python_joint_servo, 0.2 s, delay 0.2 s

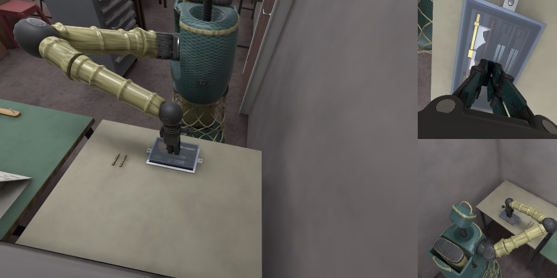R joints 118 42 62 124 103 72 -6, 591 -114 53, 0 0 -100, 99 -16 0, 12. Torso joints 504. Base. Camera 1061 -32 776, -60 8 -80, 0 99 10
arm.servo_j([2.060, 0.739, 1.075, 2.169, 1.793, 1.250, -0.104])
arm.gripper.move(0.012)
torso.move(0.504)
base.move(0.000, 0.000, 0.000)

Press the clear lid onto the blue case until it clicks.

arm.servo_j([2.056, 0.739, 1.071, 2.170, 1.788, 1.246, -0.103])
arm.gripper.move(0.000)
base.move(0.000, 0.000, -0.001)
